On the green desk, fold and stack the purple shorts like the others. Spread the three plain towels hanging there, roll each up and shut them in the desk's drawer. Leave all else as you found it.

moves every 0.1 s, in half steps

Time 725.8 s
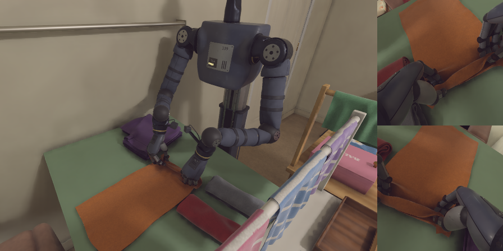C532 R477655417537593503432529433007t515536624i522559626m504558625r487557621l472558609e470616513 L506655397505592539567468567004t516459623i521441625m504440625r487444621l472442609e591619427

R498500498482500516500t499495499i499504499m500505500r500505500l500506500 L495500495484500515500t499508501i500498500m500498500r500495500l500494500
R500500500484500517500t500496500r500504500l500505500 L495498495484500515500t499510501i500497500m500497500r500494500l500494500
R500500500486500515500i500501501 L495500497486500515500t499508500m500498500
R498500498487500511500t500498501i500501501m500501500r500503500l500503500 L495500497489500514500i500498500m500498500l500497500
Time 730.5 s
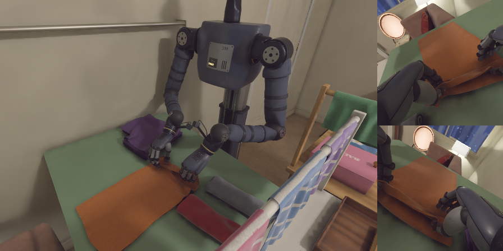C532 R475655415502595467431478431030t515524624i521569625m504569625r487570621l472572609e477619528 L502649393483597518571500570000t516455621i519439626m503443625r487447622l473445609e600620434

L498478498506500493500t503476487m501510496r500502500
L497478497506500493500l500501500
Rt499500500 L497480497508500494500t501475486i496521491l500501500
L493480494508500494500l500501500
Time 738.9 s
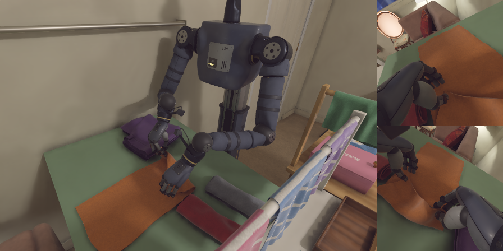C532 R478642418528596493430515430000t516548621i529553626m504554625r487548621l472550609e470616515 L486651378485597519571497571023t515472624i521435625m504433625r488435622l472432609e583617420

R502510500505500495500 L498524500502500498500t500496499i500503499m500502499
R502510502506500493500 L498526500502500498500t501489497i500506498m500504499r500501500l501501500
R500512502508500494500 L498522498t499503501i500498501m500500501
R500512500508500494500 L500516498502500498500t500494499i500503500m500502500l500501500
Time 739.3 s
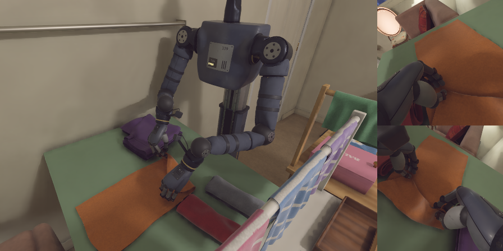C532 R478645418532595498431522431000t516548621i529553626m504555625r487548621l472550609e470616514 L486656378486597520571496570010t516463622i521440624m504435625r488435622l473433609e582617420

R502510500506500493500 L500508500t499504501i500498501m500500501
R502508502505500495500 Lt499506502i500497501m500501500
Li500496501
Lt500505501
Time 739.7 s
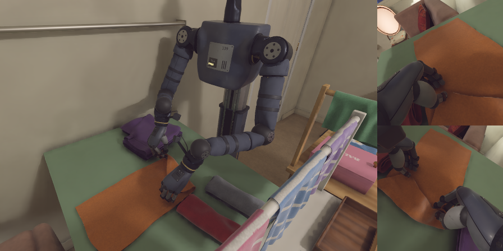C532 R478646418536593501432527432000t516548621i529553626m504555625r487548621l472550609e470616513 L486657378486597521571495570017t515468624i521436625m504436625r488436622l472433609e582617420

hold
hold
R500504498502500498500 L503502503495500503500t500504500i500498500m500498500r500497500l500498500
R500506498503500497500 L505502505492502506500t500507500i500496500m500496500r500495499l500496500
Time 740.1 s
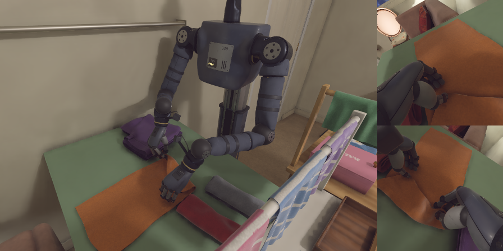C532 R478647418536593502432528432000t516548621i529553626m504555625r487548621l472550609e471616512 L486657378485597519571497570021t515471624i521435625m504435625r488434622l472432609e583617421

R500504500503500497500 L505502503i500496500m500496500r500494499
R500504502503500497500 L505500503500504502500t500507500i500496500m500496500r499494500l500496500
R498504500503500497500 L503500503500504500500t500507501i500496500m500495501r499494500l500496500
R500504500505500497500 L503500503t500508501i500496500m500495501r500493500l500495500
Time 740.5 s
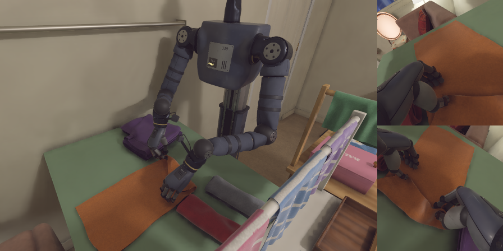C532 R478648418539592505433532433000t516548621i529553626m504555625r487548621l472550609e471616512 L487657379484597518573499569034t515478624i521430625m504430625r487428621l472427609e585618421

R500506500505500497500 L505500503500502500500t500508500i500496500m500495500r500493500l500496500
R500506500503500497500 L505502503500504500500t500507500i500496500m500495500l500496500
R500504500503502497500 L505502505500504500500t500507500i500496500m500494500r500498501l500496500
R500504500503502497500 L505500505500504500500t500507500i500496500m500493500r500498501l500496500
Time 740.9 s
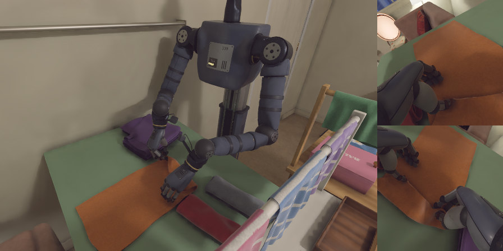C532 R479649418541591507433535434000t516548621i529553626m504555625r487548621l472550609e471616510 L488657380484597518574499567047t515486624i521424625m504424625r487422621l472422609e586618421

R502504502503500497500 L505500503t500506500i500496500m500492500r500498501l500496500
R502506502503500497500 L505500503500504500500t500506500i500495500m500492500r500496500l500495500
R500506500505500497500 L505500503m500493500r500496500
R500506500 L505502503500502500500t500506499i500495500m500495500r501494500l501496500
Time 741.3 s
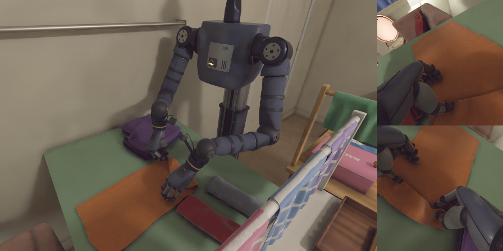C532 R479650419544590509434539435000t516548621i529553626m504555625r487548621l472550609e471616510 L489657381485597519576499565060t515492624i521419625m504415625r487417622l472416609e588618421

R502504500503500497500 L505502503500502500500m500499500r501494500l501497500
R502506500503500497500 L505500503500504500500t500506499i500495500m500498500r500493500l500496500
R500506500503500497500 L505500503r500494499l500497500
R502506500503500497500 L503500503502502500500t499505500i500495500m500496500r500493499l500495499
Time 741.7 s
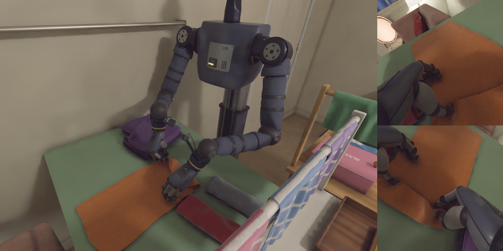C532 R479651419546588511435542436000t516548621i529553626m504555625r487548621l472550609e471615509 L491657381485597519577499563069t515497623i521414626m504412625r488410621l472411609e589617421

R502506500503500497500 L503500503502502500500l500497499
R500506502505500497500 L505500503500504500500t499505500i500495500m500494500r500493500l500496499
R500504502 L505500503t500504500r499499500
R502504502503500497500 L505500503500502500500t500505500i500495500m500493500r499499501l500496498
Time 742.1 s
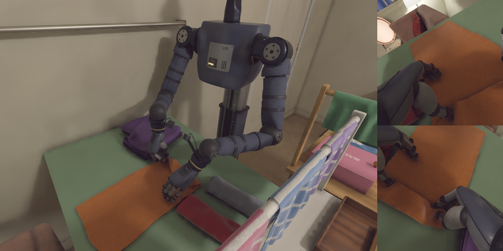C532 R479652419548587513436544437000t516548621i529553626m504555625r487548621l472550609e471615508 L492657382486597519579499562079t515502624i521409626m504407625r488405621l473408608e591617420

R502506502 L505500503500502500500
R500506500502500498500 L505502503500502500500t500503500i500495500m500496500r500497500l500495498
R502504500502500498500 L505502503500502500500t500500501m500499500l499495498
R502504502502500498500 L505500503500502500500t500502501i500496500m500498500r500496500l499493497
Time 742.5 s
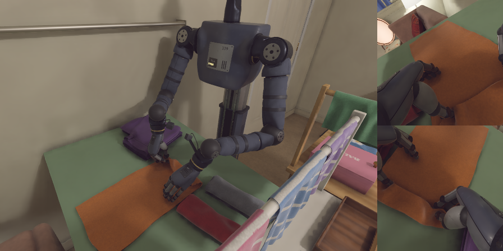C532 R480653420549586515437547438000t516548621i529553626m504555625r487548621l472550609e471615508 L493657383486597520580499561087t515505624i521403626m504402625r487402621l472403606e592617420

R502504502502500498500 L505500503500502500500i500497500m500498501r500496500
R502504502502500498500 L505500503500502500500t501504499i500496500m500495500r500495500l500496498
R502504502502500498500 L505500503t501504499m500496500
R502504500e494498501 L505500503500502500500t500506498i500496499m500494499r500495500l500497498
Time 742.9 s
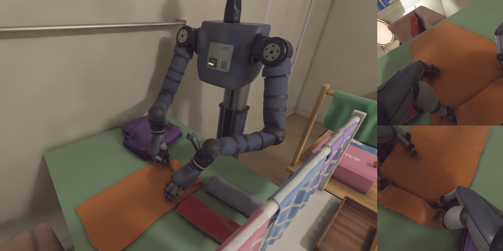C532 R480654420550585516438549439000t516548621i529553626m504555625r487548621l472550609e471615508 L494657383486597520580500559096t516509624i521398625m504397625r487397621l472399604e593617420

R502504500501500496500e487496501 L505500503t500506498m500495500r500497500
R502504502e485494501 L505500503500502500500m500498500
Lt500501500m500501500
Lt500498501
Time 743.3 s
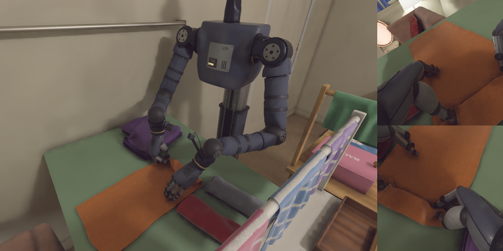C532 R481655420552584517439550439000t516548621i529553626m504555625r487548621l472550609e469614508 L495657384486597520581500559096t515513623i521396625m504394625r487394621l473400605e595617420

hold
hold
R500500500492500508500t503524487
R498498500484500517500t502516492i491487494m501493496r500502500l500502500
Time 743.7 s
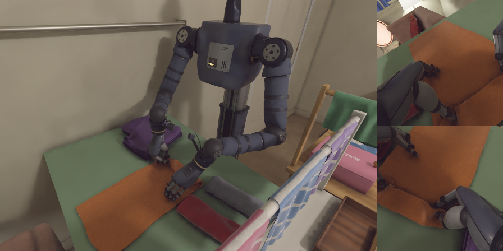C532 R480655420548587513436544437000t516548621i529553626m504555625r487548621l472550609e469615509 L495657384486597520581500559096t516511623i521396625m504395625r487394621l473400605e595617420

R500498500481500518500t500501499i492496497m501499498r500507500l500505500
R500498500481500518500t499489503i493503499m500503500r500508500l499509500
R498498498481500520500t501485504i497505500m500505500r501508500l500510500
R498500500481500520500t501483504i497504499r500507500l500506500
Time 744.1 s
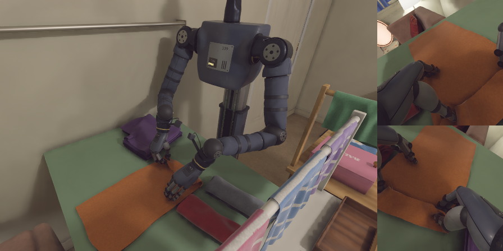C532 R479655419534594500431525432006t515537624i521558626m504559625r488557621l472560609e470616515 L495657384486597520581500559096t515511623i521396625m504395625r487394621l473400605e595617420

R500500500481500518500t501488502i498504500m500504500r500506500l501505500 L500500500502500498500
R502498500481500518500t500495500i500503500m500503500r500505500l500504500
R498498498482500516500i501503500m500503500r500504500l500504500 Lr500501500
R498502498484500515500t500499500i501504500m500504500r500504500l500505500 L500500500
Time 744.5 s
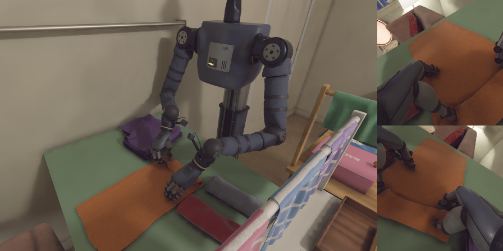C532 R479655419521597487429506430018t515530624i521563625m504563625r487563621l472565609e472617521 L495657384487597521581499559096t515511623i521396625m504395625r487395621l473400605e594617420

R500502500487500513500i500503500
R498500500487500511500t500497500i500504500m500504500r500504500l500504500 L498498500t500499500i499500500m500501500r500502500l499498499
R498502498487500511500 Lr500501500l499497499
R498502498487500513500t500497500i500503500m500503500r500503500l500503500 Lt499497501r500502500l499498499
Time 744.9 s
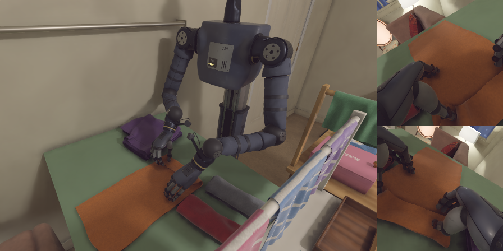C532 R478655418512597477430492430025t515527625i521567625m504567625r487568621l472569609e474618526 L495657384487597521581498559096t516510624i520396625m504395625r487396621l472398604e594617420

R498502500489500512500t500497500i500502500r500502500l500503500 L498498500t500489503i500505502m500504501r500506500l500502501
R498502500491500510500t500496500i500503500m500503500r500503500l500504500 L498496500500498500500t500486503i500506502
R497502497492500508500e502500509 L498494500t500491501i500504501r500503500
R498502498492500506500t500497500i500503500m500503500r500503500l500503500 L496494501500498500500t500504498i501500499m500502499r500499500l500499500
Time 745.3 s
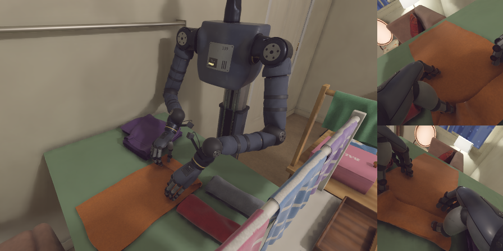C532 R477655417504595470431482430032t515523625i521570625m504570625r487571621l472573609e476618528 L494656384487597521580498559082t515498626i520403627m504399626r487402621l472401605e594617420

R497496497498500502500t500498500 L494488499500496502500t500497501i500503501m500502500r500501500l500502501
R495488495503500497500t500497500i500503500m500503500r500503500l500503500 L492482498498496502500t500504499i500495499m500502500l500501501
R492480492506502493500 L493478496498496502500i500496498m500503500
R492478492508500494500t500496500i500503500m500503500r500503500l500503500 L491478496500494502500i500502498m500504499r500503500l500502501
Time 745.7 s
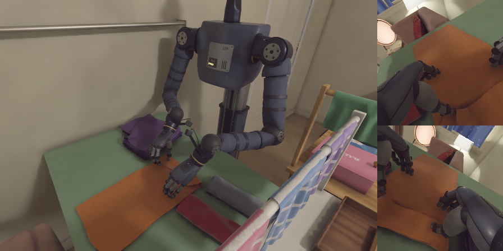C532 R476652416507596473430485430038t515520624i521573625m504573625r487574621l472576609e475618527 L493652383485597519578500562084t516502625i521402627m504402625r487403621l472402606e592617420

R488478489508500494500 L491480494500494502500t499500499m500504500
R485482484506500493500t500497500i500503500m500503500r500503500l500503500 L489480493498494502500t500494500i500498499m500502500
R479482477506500493500t500498500m500503500r500503500 L487482493498494502500t500499499i500498499m500504500r500503500l500502501
R473482473508500494500t500497500i500503500m500504500r500504500l500503500 L487484493500494502500t500497500i500504500m500505500r500505500l500504502
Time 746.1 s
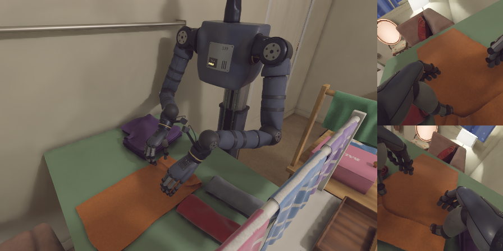C532 R472648412512597477429492430045t515517624i521577625m504577625r487577621l472579609e472617521 L490648382483597517575502566079t515499624i521404625m504407625r487406621l472405607e590617420

R468482468507500495500t500497500i500503500e472486459 L488486491500494502500t500497500i500504500m500505500r500505500
R466484468505500495500 L486488489498496502500i500505500
R478490481 L492492492498498500500t500496500i500502500m500501500
Lt500486500i500508501m500504500
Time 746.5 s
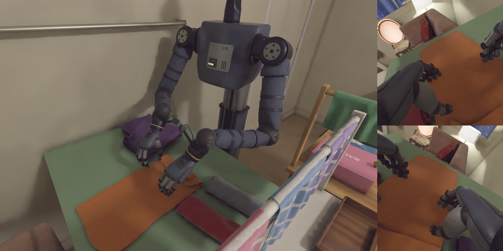C532 R467646407515597481429497430049t515515624i521579625m503579625r487580621l472581609e467614513 L488646379482597516574503568070t515495625i521409626m504411625r487410621l472408608e587617420

Lt500498500i500501500m500501500
R502500500 Lt500503500i501500500m500499500
L502500502500500502500t500509499i501497499m500497500r500499500l500499500
L511502507495500505500
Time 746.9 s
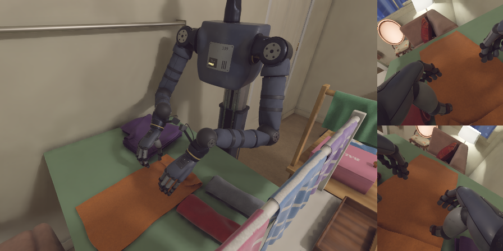C532 R467646407515597480429497430049t515515624i521579625m503579625r487580621l472581609e467614513 L488646380481597515574504568070t515495624i521410625m504410625r487410621l472408608e587617420

L523502509490502510500t500504500i500498500m500497500r500497500l500498499
L526504512487504513500m500498500r500498500
L524506512485502513500t500502500i500498500m500497500r500497500l500497499
L520508511485502511500
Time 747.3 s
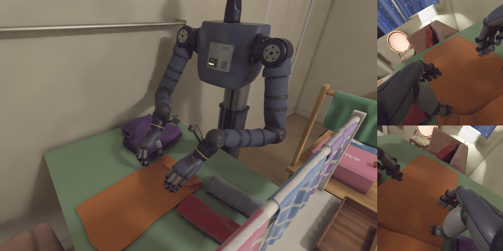C532 R467646407515597480429496430049t515515624i521579625m503579625r487580621l472581609e467614513 L493647382472596505574518565076t515499624i521408625m504407625r487407621l473407608e596619425

L517508508487504511500t500502500i500498500m500498500r500498500l500496498
R500500500 L513510507487504513500l500498499
L511512507487502513500
L507516504490502510500
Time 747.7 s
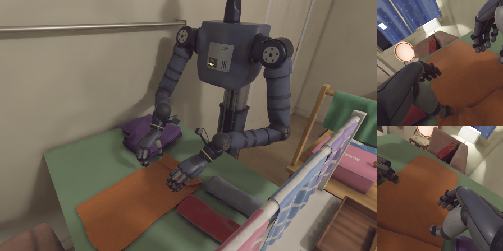C532 R467646407515597480429496430049t515515624i521579625m503579625r487580621l472581609e467614513 L495649383463593497573531561079t515500624i521406625m504406625r487406621l473407608e604619430

L505518503492500508500
L503520503494500507500
L502518502495500505500
L502510502497500503500
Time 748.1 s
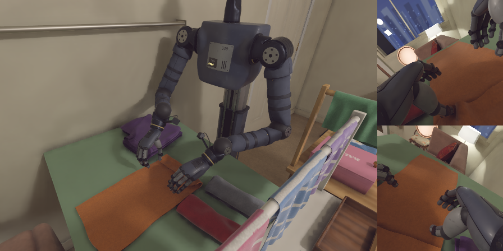C532 R467646407515597480429496430049t515515624i521579625m504579625r487580621l472581609e467614513 L496653384459591493571537559079t515500624i521406625m504406625r487406621l473407608e606619434

L502502500
L503500497
L505500495t500501500
L512500494
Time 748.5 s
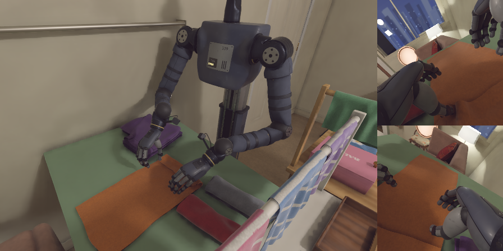C532 R467646407515597480429496430049t515515624i521579625m503579625r487580621l472581609e467614513 L497653383459591493571537559079t516500624i521406625m504406625r487406621l473407608e607619434

L516500493
L516500491t499501500
L516500491
L516500493
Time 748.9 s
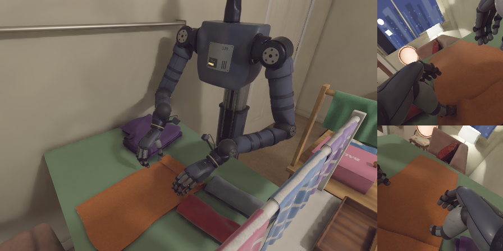C532 R467646407515597480429496430049t515515624i521579625m504579625r487580621l472581609e467614513 L501653381459591493571537559079t516501625i521406625m504406625r487406621l473407608e610618432

L514500493
L512502494
L509500498
L504494499
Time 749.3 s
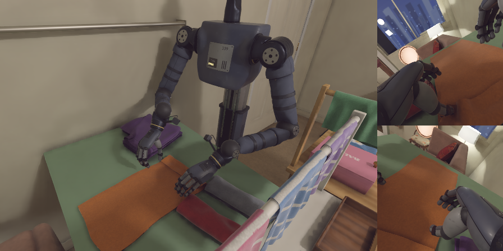C532 R467646407515597480429496430049t515515624i521579625m503579625r487580621l472581609e467614513 L503652380459591493571537559079t516500625i521406625m504406625r487406621l473407608e613617431

L500488498t498501499
L498482498
L495478497t500497500i500502500m500502500r500502500l499499500
L489478495505498495500t501492501i500504500m500503500r500507500l499504501
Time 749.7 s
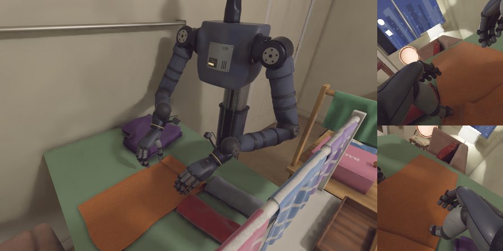C532 R467646407515597480429496430049t515515624i521579625m503579625r487580621l472581609e467614513 L502648380459591493571537560078t514500624i521407625m504407625r487407621l473407608e613616430

L479480491512496491500t501495500i500503500m500503500r500504500l500501501
L465482484515494489500t501493500i500503500
L453482479515494489500t501484500i499508501m500505500r500502500l500501501
L444482477513496489500t500497500i500502500m500501500
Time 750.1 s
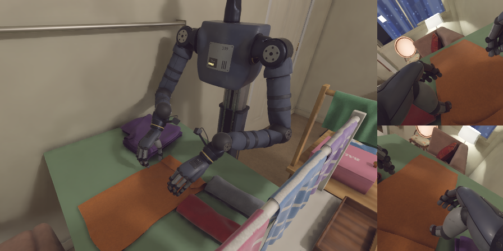C532 R467646407515597480429496430049t515515624i521579625m504579625r487580621l472581609e467614513 L494645376467594502571524566059t515487625i521414626m504411625r487411621l472409609e602618425

L441482478513496489500t500488499i500507500m500505500
L462488485t499507500i500499499m500502500
L489496495502498498500t500507500
hold
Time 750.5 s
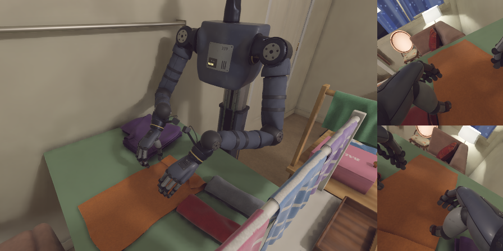C532 R467646407515597480429496430049t515515624i521579625m503579625r487580621l472581609e467614513 L487643374471595506571517568062t515491625i521414625m504414625r487412621l473412610e591617420

hold
hold
hold
hold
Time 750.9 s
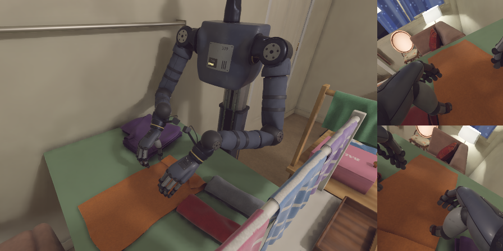C532 R467646407515597480429496430049t515515624i521579625m503579625r487580621l472581609e467614513 L487643374471595506571517568064t515493624i521414625m504414625r487412621l473412610e591617420

L500502498
hold
L500500500
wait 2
R470500469t500499500i500501500m500501500r500501500l501502500 L473500475500500498500r500501500
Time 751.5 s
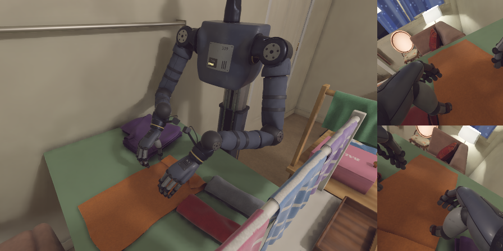C532 R467646407515597480429496430049t515515624i521579625m504579625r487580621l472581609e467614513 L487643374471595506571518568064t515493624i521414625m504414625r487412621l473412610e591617420

R441500435t500498500i500502500m500502500r500502500 L447500453503502497500t500499500i500501500l500499500
R431502425500502502500l500502500 L439502445
R434504431498504502500r500502500 L444506448503500497500r500501500l500500499
R442500442i500501500l500501500 L451504456503500497500m500501500l500499499
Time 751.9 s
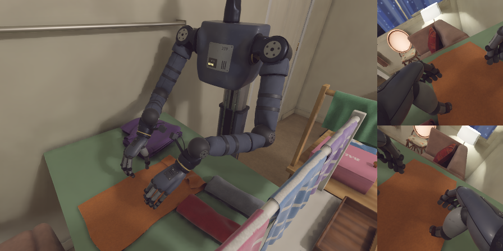C532 R453646392514597480428496430053t514513624i521581625m503581625r487582621l472583609e464610500 L475644363473596508572514568063t515492624i521414625m504414625r488413621l473412609e577613411

R448498447497502503500t501498500i500502500m501502500r500502500l500502500e485472449 L456502461i500501500m500501500l500501500e451470462
R454500450 L461504464500502498500e459468464
R459502456498502502500t500498500i500502500m500502500l500502500 L465508465503502497500t500499500i500501500r500501500e462466467
R463504463498502502500l500501500 L468508470m500501500e463470475
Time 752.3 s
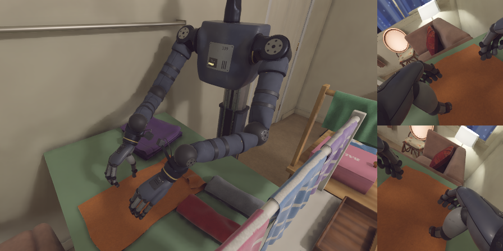C532 R443646381513597478428494431056t515511624i521583625m504583625r487583621l472586609e461604489 L466645355476596511573511567062t515492624i521415625m504414625r488414621l473413609e567605403

R470504471497502503500t500498500i500501500m500501500r500502500l500501500 L475508474502500498500i500501500r500501500
R478504479m500501500 L479510483
R483504484498502502500t500499500m501500500r500500501l500499500 L482512488500500498500r500502500l500501500
R486514489t500501500m500499500r500499500 L490520490501500496500t500494500i500503500m500502500
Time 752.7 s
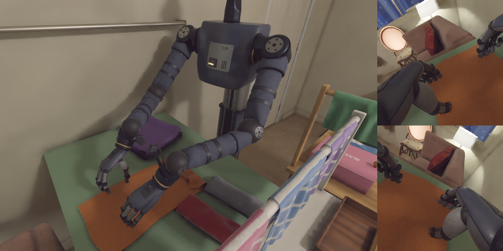C532 R437648375511597477427492432059t515510625i521584625m504584625r487585621l472586609e461600483 L461648350477597512574509567061t515491624i521416625m504415625r488415621l473413609e559600401

R492524490500502500500i500499500m499500500r500498500 L492526492t500497500i500502500r500502500l500502500
R495532495t500506500i500497500m500499500l500499500 L493532494t500492500i500505500m500503500
R497532497t500501500i500499500 L497530495500500500500t500501500i500500501m500501500
R498528500 L498526500i500499500
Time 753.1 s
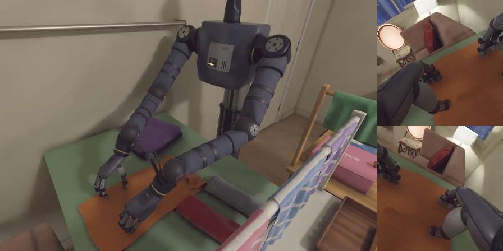C532 R435654374511597477426493433054t515513625i521582625m504583625r487583621l472585609e463599480 L460654349478597513574508567052t515485625i521420625m504418625r488417621l473415609e555598401

R500522500502500500500t500499500m500499500r500499500 L498522500t500503500i500499500
R500516500502500498500 L500516500502500498500
R498510500t500502500i500497500m500497500r500497500l500497500 L500510500t500497500i500503500m500503500r500503500l500503500
R500506500t500508499i500496500m500498500r500494500l500494500 L500506500500500500500t500492500i500504500m500502500r500506500l500506500
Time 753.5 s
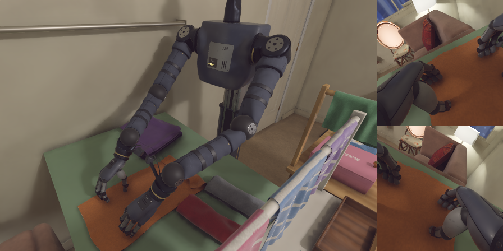C532 R435658374512597478426494433055t515512625i521582625m504582625r487582621l472584609e464599479 L460658349479597514574506567054t516488624i521419625m504418625r488418621l473416609e553597401

R500504500500500502500t501519497i499490499m500495499 L502506500498500502500t501480497i500509499m500505499r500506500l500506500
R500504500t502530494i499485498m500492499r500495500l500496500 L502506500t502470493i500515497m500508498r500505500l500505500
R502504500498500502500t502526493i499485497m500491498r500495500l500496500 L502506500498500502500t501473492i500515497m500510498r500506500l500505500
R502502502498500502500t501517495i500488498m500490499r500492500l500493500 L502504502t501483495i500512498m500510499r500508500l500507500
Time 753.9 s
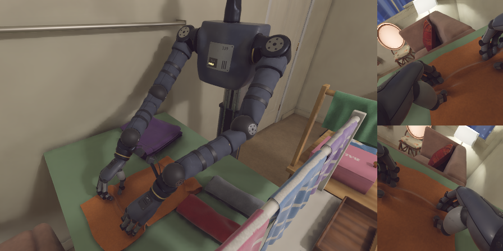C532 R436658374511597477427492433016t517539620i520566623m504574624r487576622l472577609e464599479 L460658349478597512574508567016t517461619i521434623m504427624r488424621l473424609e554598402

R501502504498500502500t500504500i500494500r500491500l500492500 L503502503500500502500t499496500i500506500m500507500r500509500l500507500
R503502505498500502500t499496503i500499501m500495500r500492500l500492500 L505502503500500502500t499503503i500502501m500505501r500508500l500507500
R503502503500500502500t499494504m500497501r500493500l500493500 L505504503498500502500t499506504r500507500l500507500
R503502503500500502500t499493503i500501501r500494500l500495500 L503504503498500502500t499507503i500499501r500506500
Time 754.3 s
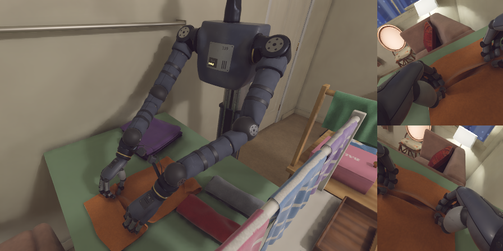C532 R436658374509597476427490433009t516540621i520562624m504566624r487566622l472567609e465600481 L460658349476597511574510567007t517458620i521439623m504434624r488434622l473433610e556600402

R503502503498500502500i500500501m500498501r500495500l500496500 L505502503500500502500t499506502m500501500r500505500l500504500
R503502505498502502500t499497501r500496500l501497500 L507504504500500502500t499507502i500498501r500502500l500501500
R505502505t500500501i500498500m500498500r500497500 L505504505t499509503i500498501m500502501r500499500l500498500
R505502505500500502500t500507498i500495499m500497499r500497500l500498500 L505504505500498502500t499501501i500501500m500500501r500501500l500501500
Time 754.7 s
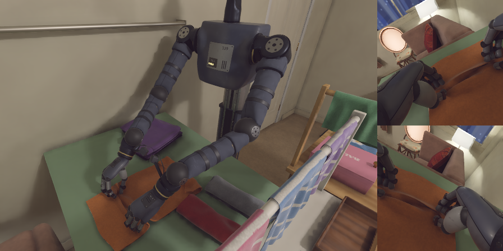C532 R437658375508596474427488433012t516536623i520562624m504564625r487562622l473563609e465602483 L461658350475596510574512566012t516463622i521437625m504435625r488437622l473435610e558601403

R505502503t501509497i500494498m500496499r500497500l500498500 L507504506t500491497i500506498m500502499r500503500
R503502503t500505499i500497500r500497500l500498500 L505504503500500500500t501485495i500509497m500504498l500503500
R502502500498500500500t500498501i500500501m500499501l500498500 L502504500t500491497i500506499m500503499
Rt500496502i500501501r500498500 Lt500498500i500501500r500502500
